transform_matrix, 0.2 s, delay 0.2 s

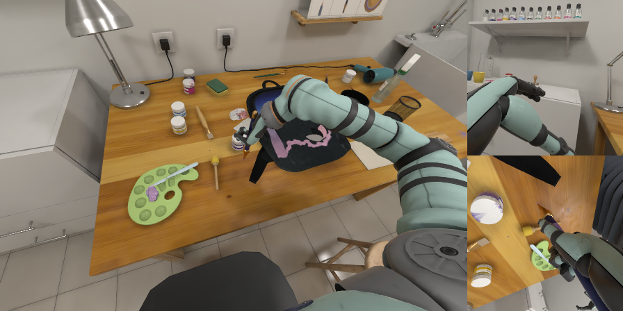R 488 -132 169, 70 63 -33, -58 25 -77, 0, tips 59 77 67, 19 41 53, 4 38 45. L 341 449 119, 74 -52 -43, -67 -62 -41, 81, tips 13 10 103, 18 -89 104, 3 -89 105. Base. Head -17 44. Camera 182 -23 522, 52 -21 -83, -28 -96 7
right matrix: 0.406 -0.582 0.705 0.488 -0.736 0.248 0.629 -0.132 -0.541 -0.775 -0.327 0.169; gripper: 0.000; thumb: 0.059 0.077 0.067; index: 0.019 0.041 0.053; middle: 0.004 0.038 0.045
left matrix: 0.053 -0.673 0.738 0.341 -0.591 -0.616 -0.520 0.449 0.805 -0.408 -0.431 0.119; gripper: 0.081; thumb: 0.013 0.010 0.103; index: 0.018 -0.089 0.104; middle: 0.003 -0.089 0.105
base: 0.000 0.000 0.000
head: -0.297 0.768

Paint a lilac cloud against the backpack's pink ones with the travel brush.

right matrix: 0.293 -0.534 0.793 0.503 -0.790 0.332 0.515 -0.231 -0.538 -0.778 -0.325 0.171; thumb: 0.054 0.080 0.067; index: 0.019 0.042 0.050; middle: 0.004 0.040 0.044
left matrix: 0.054 -0.673 0.738 0.341 -0.590 -0.617 -0.520 0.449 0.805 -0.408 -0.430 0.119
head: -0.299 0.768
